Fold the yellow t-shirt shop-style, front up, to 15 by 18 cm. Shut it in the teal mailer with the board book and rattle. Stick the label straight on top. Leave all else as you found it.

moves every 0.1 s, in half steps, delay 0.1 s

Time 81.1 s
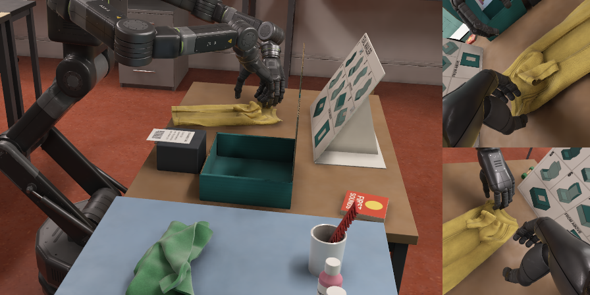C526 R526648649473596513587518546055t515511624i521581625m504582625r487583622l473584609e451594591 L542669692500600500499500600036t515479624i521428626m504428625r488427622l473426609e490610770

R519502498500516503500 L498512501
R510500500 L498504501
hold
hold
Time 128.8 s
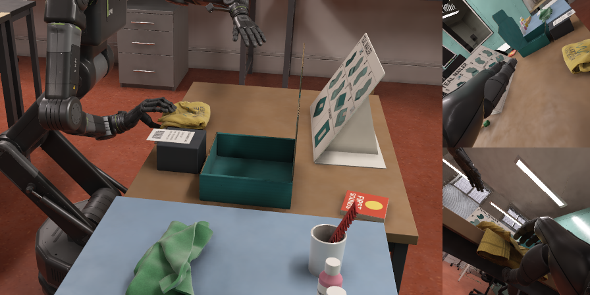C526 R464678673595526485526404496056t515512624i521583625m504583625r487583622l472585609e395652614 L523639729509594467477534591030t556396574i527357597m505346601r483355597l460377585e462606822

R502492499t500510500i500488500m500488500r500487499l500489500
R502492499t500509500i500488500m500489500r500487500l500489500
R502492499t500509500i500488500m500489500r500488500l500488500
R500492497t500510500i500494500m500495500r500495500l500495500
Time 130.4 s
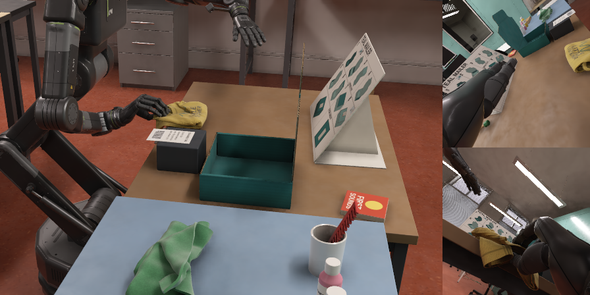C526 R460674674595526485526403495001t516540622i521556625m504556624r487553622l472555610e393651613 L523639729509594467477534591030t556396574i527357597m505346601r483355597l460377585e462606822

Rt500501500i500497499
Rt499500500m500500501r500498500l500499500
Rt500499501i500498500
hold
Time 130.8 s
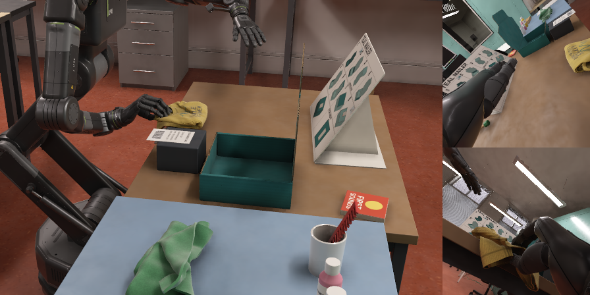C526 R462675674595526485526403495002t515539623i521555625m504556624r487551622l473554610e393651613 L523639729509594467477534591030t556396574i527357597m505346601r483355597l460377585e462606822

Rt500499500l500499500
Rt500501500i499497500m500499500r501499500l500498500
Rt500506498i499495498m500497499
R503500497t501510497i499493498
Rt501511497m501497499r500499500
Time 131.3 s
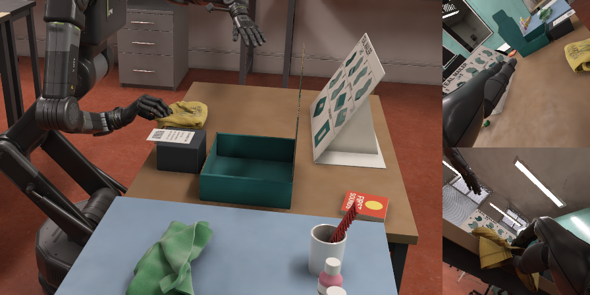C526 R461674674595526485526403495003t515537624i521554626m504556625r488550622l473552610e393651613 L523639729509594467477534591030t556396574i527357597m505346601r483355597l460377585e462606822

R503500497
Rl500499500
Ri500493497m500497499r500499500
hold
Rt501511496
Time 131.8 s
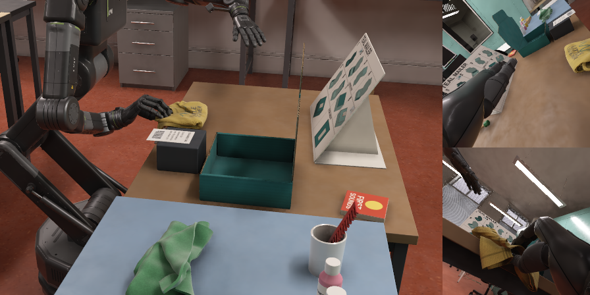C526 R462675674595526485526403495001t515538624i521554626m504554625r488549622l473550610e394651613 L523639729509594467477534591030t556396574i527357597m505346601r483355597l460377585e462606822

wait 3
R502492499500500503500
R503482497499500506500
R506474498500500510500
R509468498502498512500
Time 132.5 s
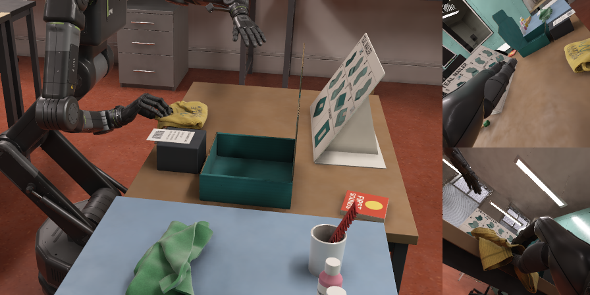C526 R462673673595529485528404496001t516539624i522554626m504554625r488548622l473550610e393650611 L523639729509594467477534591030t556396574i527357597m505346601r483355597l460377585e462606822

R509464498503498513500
R510462497501500514500
R513462497503500516500
R516462497503500516500
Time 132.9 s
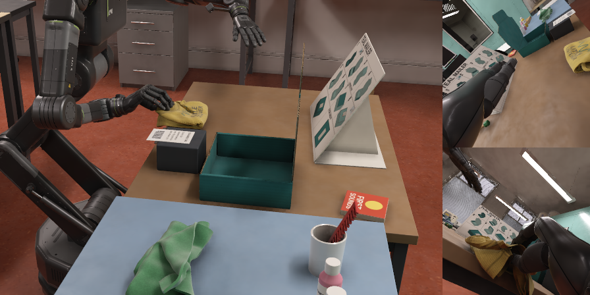C526 R464667673592537485537407495001t515539624i522554626m504554625r488548622l473550610e393648608 L523639729509594467477534591030t556396574i527357597m505346601r483355597l460377585e462606822

R519464495504500517500e509492485
R521466494503500520500e513492487
R523466494503500520500
R525466496502500519500
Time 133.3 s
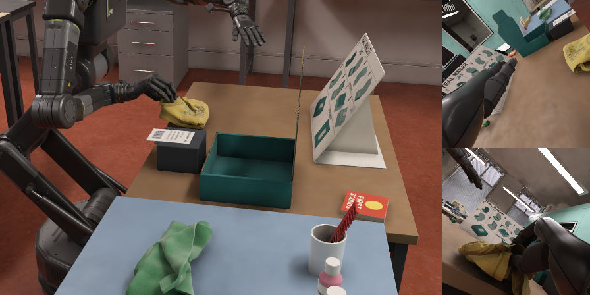C526 R467660673586549486549413493001t515538624i522554626m504554625r488548622l473550610e394647605 L523640729509594467477534591030t556396574i527357597m505346601r483355597l460377585e462606822

R529468495502500519500
R531468493503500520500
R531470493505500519500
R530470496503500520500
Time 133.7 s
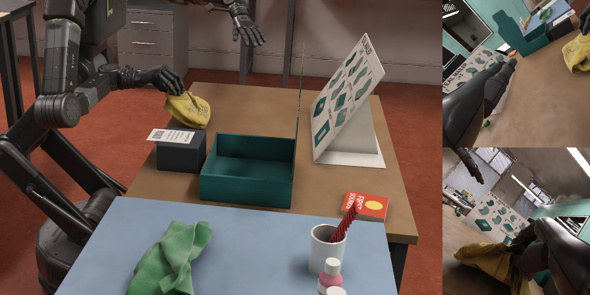C526 R473654672578561487561421491001t515538624i522554626m504554625r488548622l473550610e397646604 L523639729509594467477534591030t556396574i527357597m505346601r483355597l460377585e462606822

R530472496503500520500
R531472493503500520500
R532474492503498520500e542498502
R532474492503498520500e548496502
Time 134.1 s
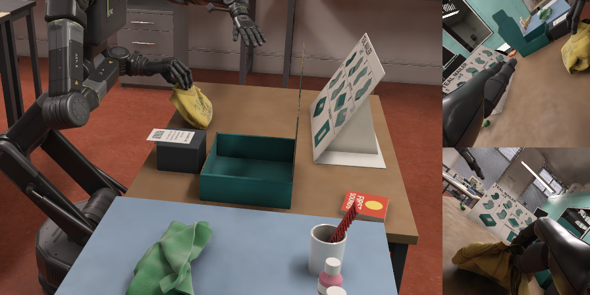C526 R479649671568572489572431489000t515538624i522554626m504554625r488548622l473550610e402647605 L523640729509594467477534591030t556396574i527357597m505346601r483355597l460377585e462606822

R532476492503498520500
R534476491502498522500
R534476491502498522500
R533474494505498522500
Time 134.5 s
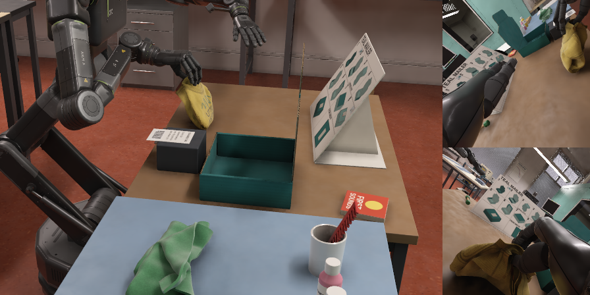C526 R485644670557582491581443489000t515538624i522554626m504554625r488548622l473550610e412646606 L523640729509594467477534591030t556396574i527357597m505346601r483355597l460377585e462606822

R531474493505498522500
R529472492502498522500
R528472490501496520500
R527470491502492519500
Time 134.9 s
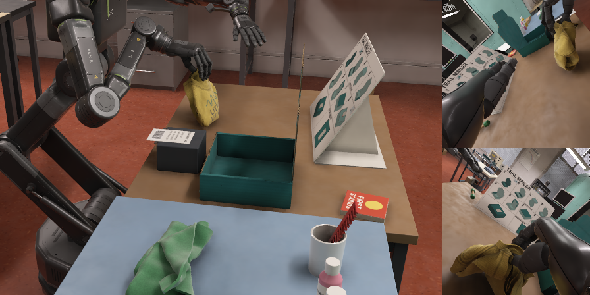C526 R492640669543590494589456490000t515538624i522554626m504554625r488548622l473550610e423644609 L523640729509594467477534591030t556396574i527357597m505346601r483355597l460377585e462606822

R524470491502492519500
R522468490501492517500
R522466490501492517500e548470500
R522466490502492519500
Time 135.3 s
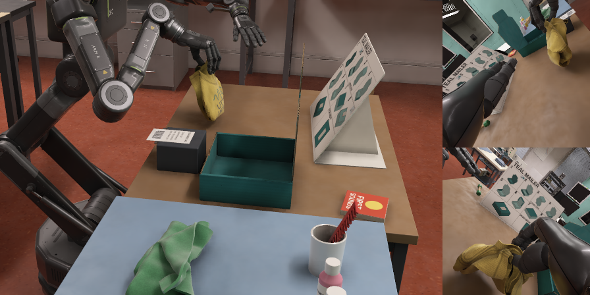C526 R497634667531595497595469494000t515538624i522554626m504554625r488548622l473550610e433640610 L523640729509594467477534591030t556396574i527357597m505346601r483355597l460377585e462606822

R521466488501492517500
R517470489501492517500
R512474493500494513500
R508480494500496510500
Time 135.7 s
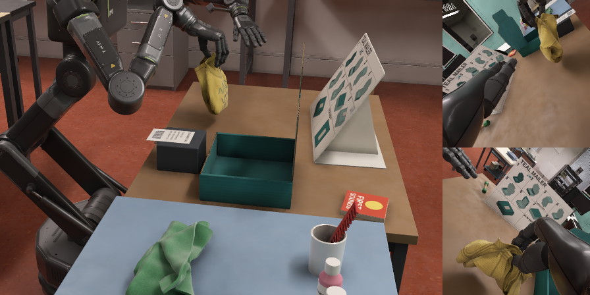C526 R501627665517599499599483500000t515538624i522554626m504554625r488548622l473550610e443633610 L523640729509594467477534591030t556396574i527357597m505346601r483355597l460377585e462606822

R503488495
hold
hold
hold
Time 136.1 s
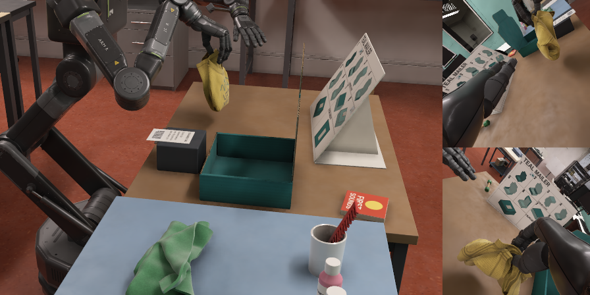C526 R502625664514599499599486502000t515538624i522554626m504554625r488548622l473550610e445632611 L523640729509594467477534591030t556396574i527357597m505346601r483355597l460377585e462606822

hold
R496498498
hold
hold
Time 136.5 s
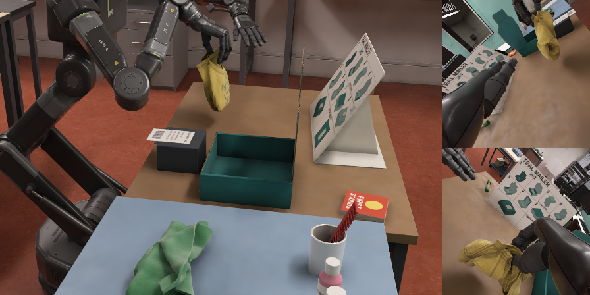C526 R502625664514599499599486502000t515538624i522554626m504554625r488548622l473550610e445632611 L523640729509594467477534591030t556396574i527357597m505346601r483355597l460377585e462606822

hold
Lt502501501i499501502m500501501
Lt517517510i498508509m499506506r500501502
Lt522545528i496517516m499516514r501510509l501503503
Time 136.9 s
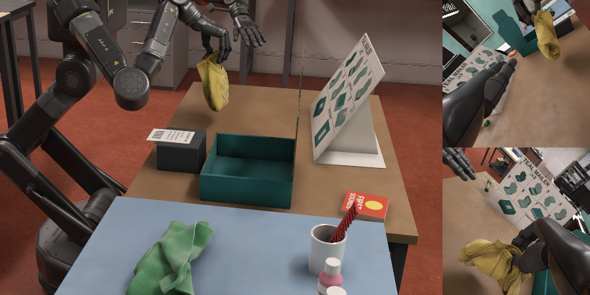C526 R502625664514599499599486501000t515538624i522554626m504554625r488548622l473550610e445632611 L523640729509594467477534591030t556396574i527356597m505346602r483355597l460377585e462606822

Lt504574543i495532523m499531519r503521517l504505506
Lt462591542i496525517m500536516r504526518l508511512
Lt441578524m500530510r503521512l510514513
Lt450548507i499510505m500518504r502517508l507510509
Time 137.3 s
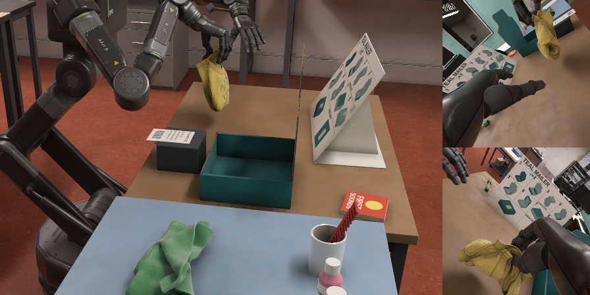C526 R502625664514599499599486501000t515538624i522554626m504554625r488548622l473550610e445632611 L523640729509594467477534591069t567464617i522384619m504376621r485374613l464382591e462606822

Lt475522497r501512505l503506505
Lt492508498l502504503
Lt496503499
hold
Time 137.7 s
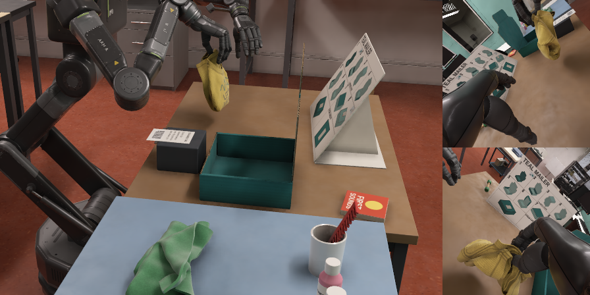C526 R502625664514599499599486501000t515538624i522554626m504554625r488548622l473550610e445632611 L523640729509594467477534591096t517512623i521394624m504394625r487392622l471394601e462606822

hold
B503499500
B512494500
L500498497 B524486500
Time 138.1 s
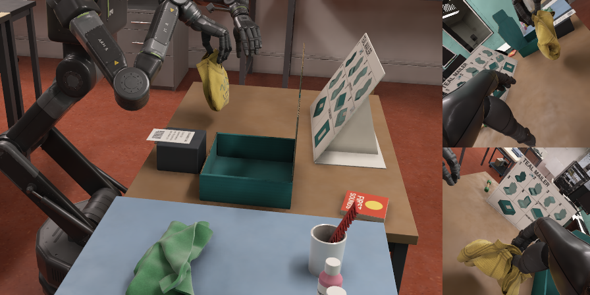C526 R502625664514599499599486501000t515538624i522554626m504554625r488548622l473550610e445632610 L524639729509594467477534591096t515512623i521394624m504394625r487393622l472396602e462606822

B537479499
B546475499
B550473499
B549473499
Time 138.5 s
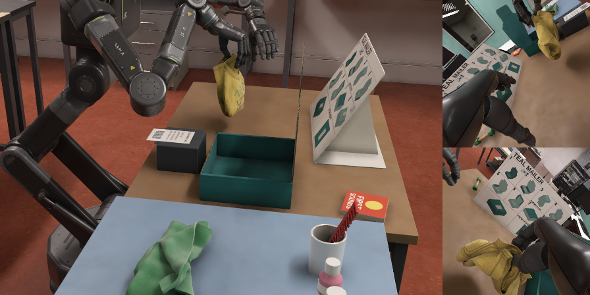C526 R518625651514599500599486501000t515538624i522554626m504554625r488548622l473550610e457632600 L539640716509594467477534591096t515512623i521394624m504394625r487393622l472396602e476606811

R492494506500498500500 B545475499
B535480499
B524487500
B511494500
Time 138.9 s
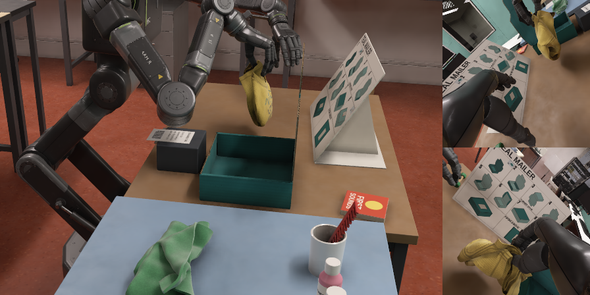C526 R534626639513599500599487502000t515538624i522554626m504554625r488548622l473550610e475632587 L556640703508594467477534591096t515512623i521394624m504394625r487393622l472396602e493606798

hold
hold
hold
hold
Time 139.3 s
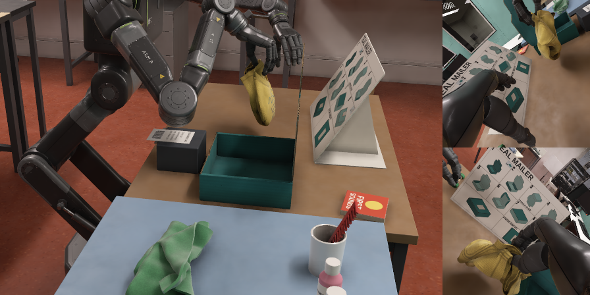C526 R533625639514599499599486502000t515538624i522554626m504554625r488548622l473550610e477632585 L555639703509594467477534591096t515512623i521394624m504394625r487393622l472396602e495606797

hold
hold
hold
hold
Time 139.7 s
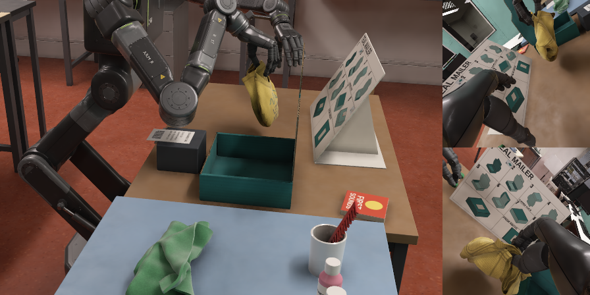C526 R534625638514599500599486502000t515538624i522554626m504554625r488548622l473550610e477632585 L557640702508594467477534591096t515512623i521394624m504394625r487393622l472396602e496606796

hold
hold
hold
hold
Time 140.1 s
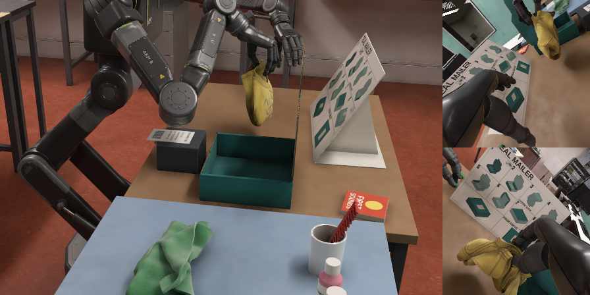C526 R534625638514599500599486502000t515538624i522554626m504554625r488548622l473550610e477632585 L556640703508594467477534591096t515512623i521394624m504394625r487393622l472396602e496606796

hold
hold
hold
hold
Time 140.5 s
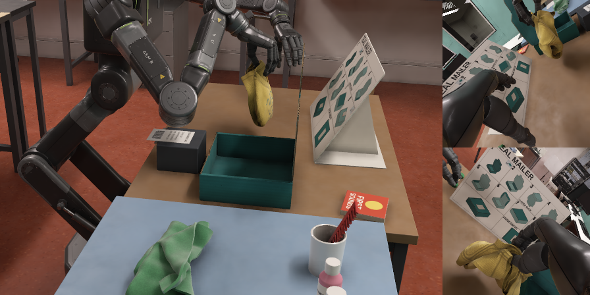C526 R534625638514599500599486502000t515538624i522554626m504554625r488548622l473550610e477632585 L556640703508594467477534591096t515512623i521394624m504394625r487393622l472396602e496606796

hold
hold
hold
hold
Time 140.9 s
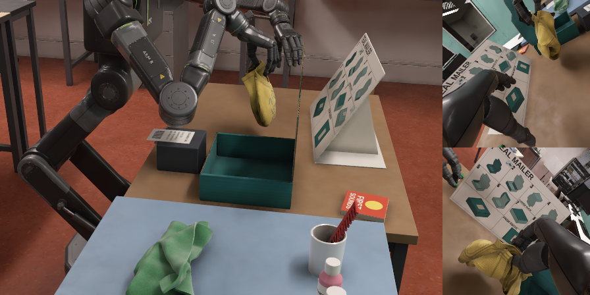C526 R534625638514599500599486502000t515538624i522554626m504554625r488548622l473550610e477632585 L556640703508594467477534591096t515512623i521394624m504394625r487393622l472396602e496606796

hold
hold
hold
hold
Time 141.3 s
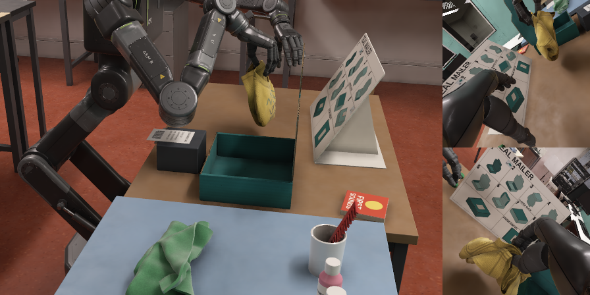C526 R534625638514599500599486502000t515538624i522554626m504554625r488548622l473550610e477632585 L556640703508594467477534591096t515512623i521394624m504394625r487393622l472396602e496606796

hold
hold
hold
hold
